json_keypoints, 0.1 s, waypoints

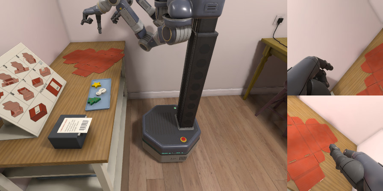R 396 -414 974, 0 0 -100, 100 0 0, 0, tips 64 95 79, 23 81 105, 5 84 111, -13 78 106, -31 69 91. L 526 -45 1054, 34 -6 -94, -88 33 -34, 72, tips 15 12 123, 15 -105 124, 6 -44 75, -10 -40 66, -21 -39 60. Base. Camera 240 919 1310, -1 -78 -63, -100 3 -2
{"right": {"points": [396.7, -414.1, 1093.7, 386.5, -413.8, 973.7, 406.5, -413.8, 973.7], "thumb": [64.4, 95.4, 79.3], "index": [23.3, 80.6, 105.0], "middle": [4.5, 83.9, 111.2], "ring": [-13.3, 78.0, 105.5], "little": [-31.5, 68.6, 91.5]}, "left": {"points": [485.7, -37.8, 1166.7, 485.8, -30.3, 1038.4, 566.6, -60.6, 1069.5], "thumb": [15.2, 12.3, 123.0], "index": [14.9, -105.5, 123.6], "middle": [6.4, -43.5, 74.6], "ring": [-9.6, -40.4, 66.2], "little": [-21.4, -39.3, 59.7]}, "base": [0.0, 0.0, 0.000]}

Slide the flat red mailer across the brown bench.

{"right": {"points": [396.1, -414.4, 1093.5, 386.0, -414.3, 973.5, 406.0, -414.3, 973.5], "thumb": [64.1, 95.5, 79.6], "index": [23.4, 80.4, 105.0], "middle": [4.5, 83.7, 111.1], "ring": [-13.0, 78.2, 106.2], "little": [-32.2, 68.7, 91.3]}, "left": {"points": [507.3, -68.6, 1179.4, 526.2, -61.4, 1052.5, 593.8, -108.2, 1093.1], "thumb": [15.1, 12.0, 123.1], "index": [14.8, -105.7, 124.1], "middle": [6.5, -43.5, 74.5], "ring": [-9.7, -40.5, 66.2], "little": [-21.2, -39.3, 59.5]}, "base": [-0.6, -0.5, 0.000]}
